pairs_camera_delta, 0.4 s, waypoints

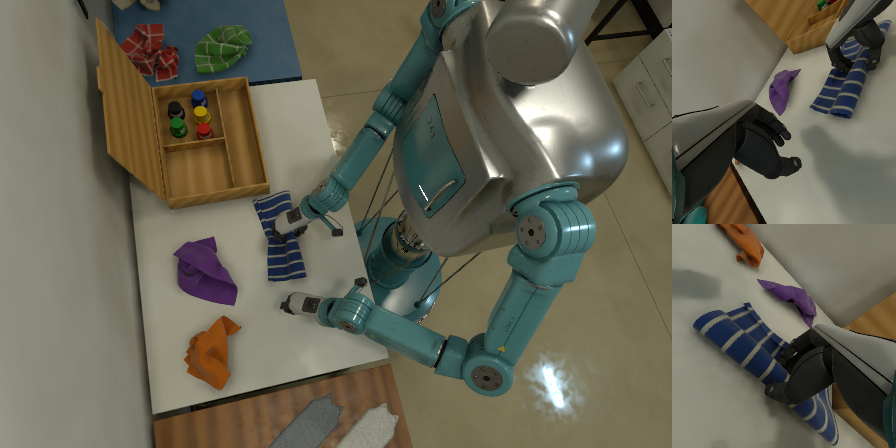R -132 32 1331, -13 36 92, -96 19 -21, 24, tips 16 21 125, 21 64 125, 4 56 127. L -80 213 1185, -13 37 92, 95 30 1, 30, tips 15 -24 124, 21 -70 125, 4 -70 125. Base. Camera 1275, 12 -36 -92

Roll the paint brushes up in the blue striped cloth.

R: position x=+0 y=+0 z=+1 rotation rx=+0.0 ry=+0.1 rz=+0.0 grip=-16 thumb thumb_x=+0 thumb_y=+13 thumb_z=-2 index index_x=+0 index_y=-7 index_z=-2 middle middle_x=+0 middle_y=-7 middle_z=-3 | L: grip=+1 thumb thumb_x=+0 thumb_y=+0 thumb_z=+0 index index_x=+1 index_y=+1 index_z=+1 middle middle_x=+0 middle_y=+0 middle_z=+0 | base forward=+0 left=+0 turn_left=+0.0
